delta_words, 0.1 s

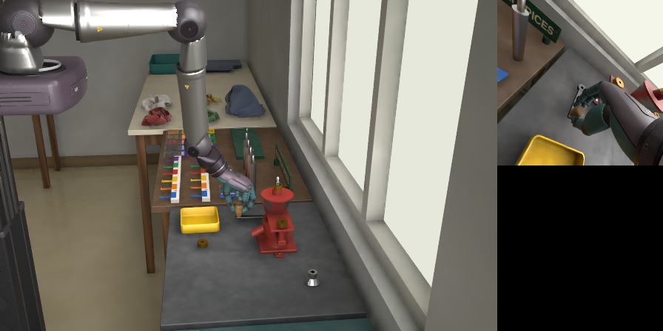R -28 702 1375, 0 100 0, 100 0 9, 16, tips 16 31 124, 24 62 125, 6 61 125, -10 43 56, -22 41 51. Base. Camera 751, 0 38 92, 100 0 0

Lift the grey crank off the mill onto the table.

R down 3 tipright 1 close 15t501515495i499492497m499494498r500499500l501500500 B500500500
